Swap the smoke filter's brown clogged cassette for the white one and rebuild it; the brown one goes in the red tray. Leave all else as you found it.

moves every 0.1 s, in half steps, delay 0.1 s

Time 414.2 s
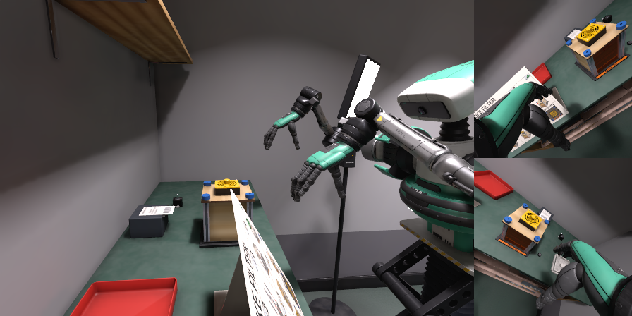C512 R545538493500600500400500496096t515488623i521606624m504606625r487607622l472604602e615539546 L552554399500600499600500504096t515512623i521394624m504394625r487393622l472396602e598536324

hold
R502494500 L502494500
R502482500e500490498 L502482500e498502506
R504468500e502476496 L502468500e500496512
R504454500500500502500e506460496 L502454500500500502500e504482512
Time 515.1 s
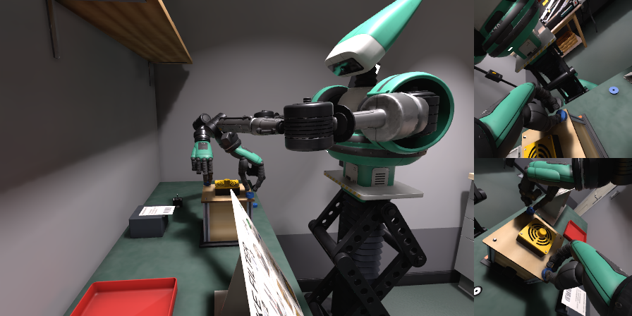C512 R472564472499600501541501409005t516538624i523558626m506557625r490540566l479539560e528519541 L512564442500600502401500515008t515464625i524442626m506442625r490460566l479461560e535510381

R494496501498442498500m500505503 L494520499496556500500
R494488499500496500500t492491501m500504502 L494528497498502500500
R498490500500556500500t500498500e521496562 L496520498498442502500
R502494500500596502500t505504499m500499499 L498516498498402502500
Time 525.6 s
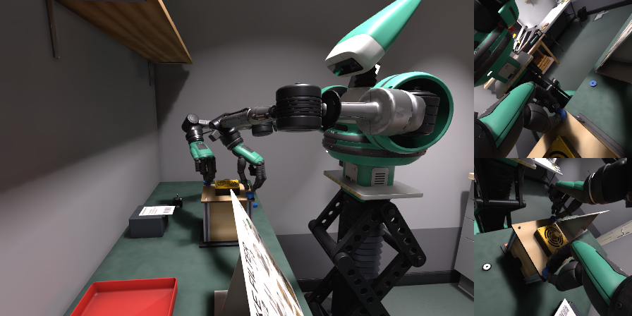C512 R472564473499600500555500417007t512536624i523559626m506556624r490540566l479539560e526521533 L512563442500600500405500530008t516465624i524442625m507441626r490460566l479461560e533502386

L492502495
Rt501503499m500514506 L492504495
Rt502503499
Rt502503500i501500501m501515507
Rt502503500
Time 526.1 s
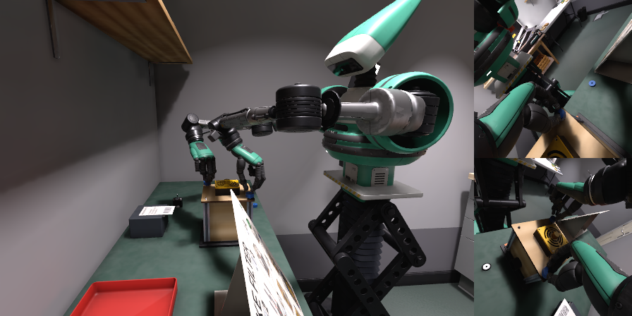C512 R472564473499600500555500417007t513535624i523558625m506556624r490540566l479539560e526521532 L511564441500600500405500530008t516465624i524442625m507441626r490460566l479461560e533503386

Rt502503500m501516507
R498504496 L498512498
R498490496t503502500m501517507 L496526498
R499488494502532500500t502501500 L496526498500468500500e503510486
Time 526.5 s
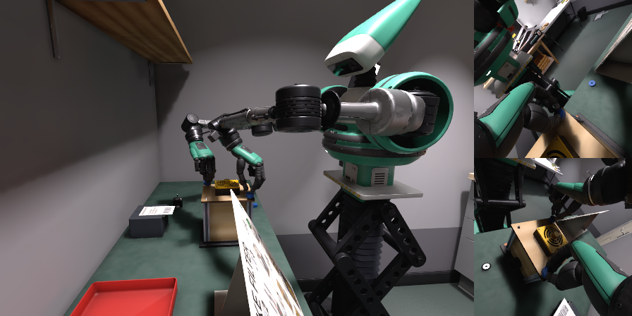C512 R471563473499600500555500417007t514537624i524558626m506560627r490540566l479539560e526521532 L511565441500600500405500530008t516465624i524442625m507441625r490460566l479461560e533504386

R500494496502576500500t501498500m500503500 L498520500500422502500e514506455
R498500500502606500500t500498500m499490496 L496520500500392502500e524512428
R496500502500616502500m499488495 L494520499500384500500i500498501e533516415
R498502500498612502500m500491496 L494520499502388500500e540510413
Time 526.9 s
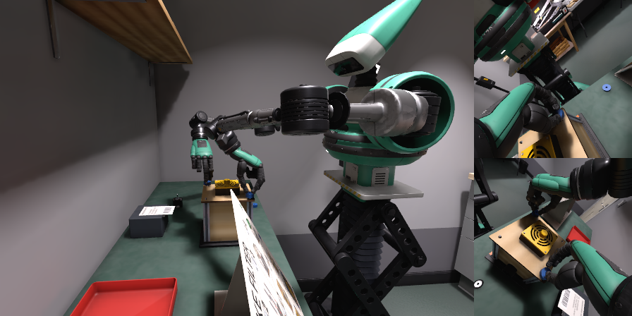C512 R471562472500600502503502400010t516536624i524558626m506565628r490540566l479539560e533523549 L511566441500600500403500475007t516465624i524443625m507442625r490460566l479461560e537504374

R498500500498606502500 L492518497502394502500i500497501e545502416
R496502498500602502500m500498499 L492518497500396502500m499499501e549498422
R496500498500602502500e513524507 L492520497500394502500e555494424
R496498500500604502500 L494520496500394500500e554486434
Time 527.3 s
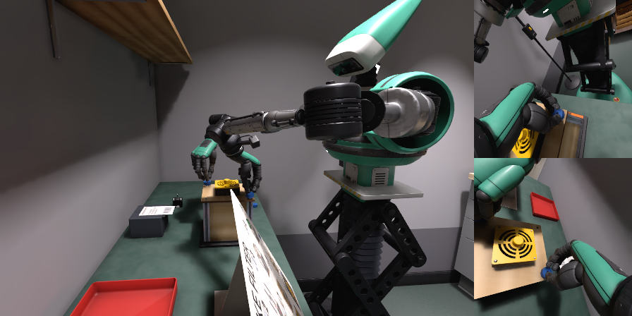C512 R472562472500600501433501426008t515536624i524558626m506559625r490540566l479539560e538523557 L511566442500600500447500415007t516465624i524443625m506443625r490460566l479461560e547503358

R494500501500604502500 L494520496500398500500i500497502m500498502e553476442
R492500499502598502500e486504481 L495520494500402502500e541458463
R494500497502588502500e474514448 L495520494498412502500i500496502m501497502e530446480
R496500498504578500500 L495520494500422500500e519450494
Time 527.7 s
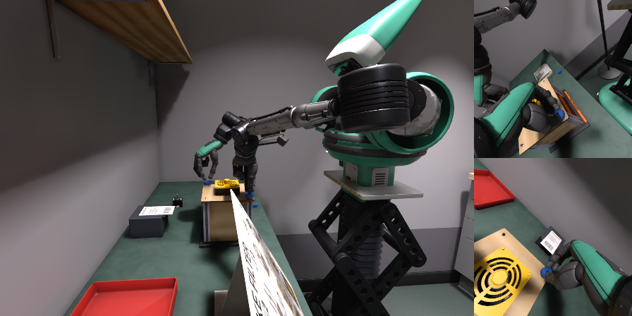C512 R472562473500600499401500487007t515536624i524558626m506559625r490540566l479539560e535526550 L511565442499600500516500401007t516465624i524443625m506443625r490460566l479461560e556494350

R496502498504572500500 L497522494500428498500m501496501e510474497
R494510499502556500500 L497512494498444498500t499499500i500495502e507504493
R496524500502530498500 L496496496498472498500
R498530502502492498500 L496490496498508500500i500495501m500497501
